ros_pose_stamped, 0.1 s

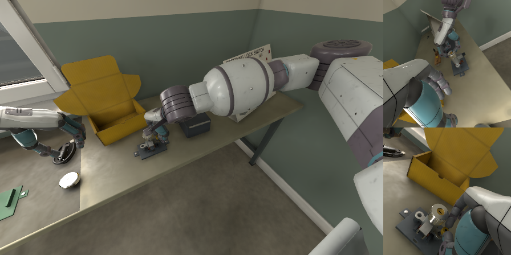R 650 -87 53, 6 2 -100, 97 24 6, 2, tips 24 40 133, 28 69 136, 9 55 79. L 661 197 134, 1 -1 -100, -22 98 -1, 43, tips 22 -26 153, 34 -90 154, 9 -90 155. Base. Camera 249 -37 483, 63 -32 -71, -46 -89 0
right_pose: {position: {x: 0.6495, y: -0.0872, z: 0.0528}, orientation: {x: 0.614, y: 0.788, z: 0.027, w: 0.014}}
right_gripper: {position: 0.0016}
right_thumb: {thumb_x: 0.0239, thumb_y: 0.0401, thumb_z: 0.1334}
right_index: {index_x: 0.0279, index_y: 0.0688, index_z: 0.1355}
right_middle: {middle_x: 0.0089, middle_y: 0.0555, middle_z: 0.0793}
left_pose: {position: {x: 0.6614, y: 0.1966, z: 0.1340}, orientation: {x: -0.110, y: 0.994, z: -0.005, w: 0.003}}
left_gripper: {position: 0.0432}
left_thumb: {thumb_x: 0.0219, thumb_y: -0.0262, thumb_z: 0.1532}
left_index: {index_x: 0.0335, index_y: -0.0897, index_z: 0.1544}
left_middle: {middle_x: 0.0093, middle_y: -0.0900, middle_z: 0.1548}
base: {forward: 0.0000, left: 0.0000, turn_left: 0.000}

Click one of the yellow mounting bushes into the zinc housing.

right_pose: {position: {x: 0.6480, y: -0.0850, z: 0.0498}, orientation: {x: 0.615, y: 0.788, z: 0.032, w: 0.004}}
right_gripper: {position: 0.0000}
right_thumb: {thumb_x: 0.0248, thumb_y: 0.0468, thumb_z: 0.1304}
right_index: {index_x: 0.0288, index_y: 0.0633, index_z: 0.1325}
right_middle: {middle_x: 0.0089, middle_y: 0.0550, middle_z: 0.0801}
left_pose: {position: {x: 0.6617, y: 0.1964, z: 0.1340}, orientation: {x: -0.110, y: 0.994, z: -0.005, w: 0.003}}
left_gripper: {position: 0.0430}
left_thumb: {thumb_x: 0.0217, thumb_y: -0.0264, thumb_z: 0.1532}
left_index: {index_x: 0.0336, index_y: -0.0903, index_z: 0.1545}
base: {forward: 0.0000, left: -0.0001, turn_left: 0.000}
